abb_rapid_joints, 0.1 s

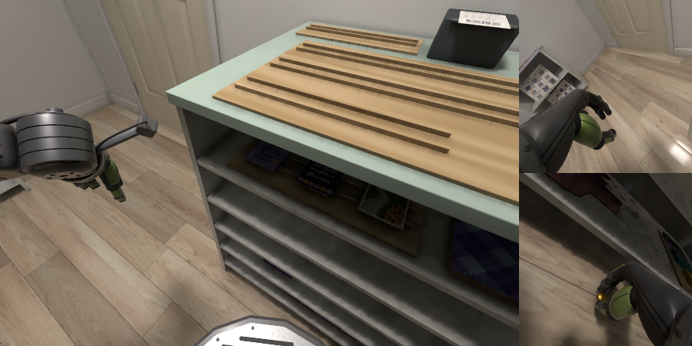R joints -23 33 -47 48 -80 -34 165, 70 -414 23, 1 0 -100, 84 -54 0, 15, tips 15 29 124, 24 58 126, 7 59 125, -10 43 56, -22 42 51. L joints 129 71 -122 140 65 -99 108, 369 330 622, 2 4 -100, -70 -71 -4, 27, tips 15 -26 125, 24 -68 125, 6 -68 125, -10 -40 66, -21 -39 60. Torso joints 8. Base. Head 6 46. Camera 99 8 978, 70 7 -72, 10 -100 0
T_ROB_R: MoveAbsJ [-23.2,33.4,-46.8,48.5,-79.9,-34.3,165.1], vmax, fine, tool0;
T_ROB_R: g_MoveTo 14.5;
T_ROB_R: Set_thumb [15.3,29.2,124.4];
T_ROB_R: Set_index [24.2,58.2,125.7];
T_ROB_R: Set_middle [6.5,59.3,125.2];
T_ROB_R: Set_ring [-10.0,43.1,55.6];
T_ROB_R: Set_little [-21.9,41.8,50.7];
T_ROB_L: MoveAbsJ [129.4,71.4,-121.6,139.6,65.4,-98.9,108.0], vmax, fine, tool0;
T_ROB_L: g_MoveTo 26.7;
T_ROB_L: Set_thumb [15.5,-25.9,124.5];
T_ROB_L: Set_index [24.0,-67.7,125.4];
T_ROB_L: Set_middle [6.4,-67.5,125.3];
T_ROB_L: Set_ring [-9.7,-40.0,65.8];
T_ROB_L: Set_little [-21.1,-39.5,59.8];
Set_torso [7.6];
Set_base [0.0,0.0,0.0];
Set_head [5.7,45.8];

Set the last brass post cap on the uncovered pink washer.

T_ROB_R: MoveAbsJ [-29.4,37.0,-44.5,58.3,-75.6,-36.8,159.5], vmax, fine, tool0;
T_ROB_R: g_MoveTo 0.0;
T_ROB_R: Set_thumb [16.3,41.0,121.2];
T_ROB_R: Set_index [22.9,52.2,123.8];
T_ROB_R: Set_middle [5.6,53.3,123.0];
T_ROB_R: Set_ring [-10.1,43.4,55.5];
T_ROB_R: Set_little [-21.5,41.9,50.7];
T_ROB_L: Set_thumb [15.6,-26.5,123.8];
T_ROB_L: Set_index [24.0,-68.1,125.4];
T_ROB_L: Set_middle [6.4,-67.4,125.3];
T_ROB_L: Set_ring [-9.8,-39.9,65.7];
T_ROB_L: Set_little [-20.8,-39.5,59.9];
Set_base [-0.1,0.1,0.0];
